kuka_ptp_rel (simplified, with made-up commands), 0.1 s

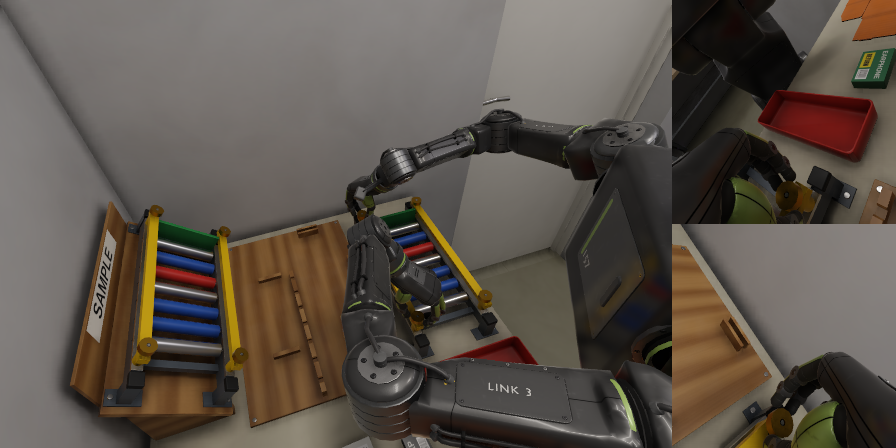R joints 57 52 -65 104 34 -85 78, 533 -293 96, -1 0 -100, 87 -49 0, 26, tips 14 26 124, 24 67 125, 5 68 125, -10 43 56, -22 42 51. L joints 81 8 -98 83 118 -90 -106, 341 -20 95, 0 1 -100, 100 2 0, 26, tips 14 -27 124, 23 -68 125, 6 -67 125, -10 -43 56, -22 -41 51. Torso joints 463. Base. Camera 329 420 782, 26 -67 -70, -95 -31 -6

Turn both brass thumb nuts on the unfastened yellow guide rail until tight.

R: PTP_REL {A1 0.04, A2 2.65, A3 -0.22, A4 -0.67, A5 5.10, A6 8.04, A7 -11.58}
R: GRIP(28.0)
R: SET_middle({middle_x 0.0, middle_y -1.2, middle_z -0.1})
R: SET_ring({ring_x 0.0, ring_y -0.6, ring_z 1.1})
L: PTP_REL {A1 -0.12, A2 3.70, A3 -0.01, A4 3.76, A5 -0.55, A6 6.89, A7 8.94}
L: GRIP(27.2)
